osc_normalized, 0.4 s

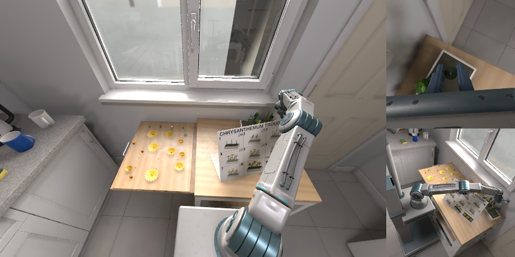R 736 -420 160, 24 -42 -88, -86 -51 0, 22. Base. Head 3 46. Camera 4 154 768, 70 3 -72, 5 -100 0

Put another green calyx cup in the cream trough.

[0.000, 0.005, -0.065, 0.000, 0.000, 0.000, 1.00, 0.000, 0.000, 0.000, 0.000, 0.000]
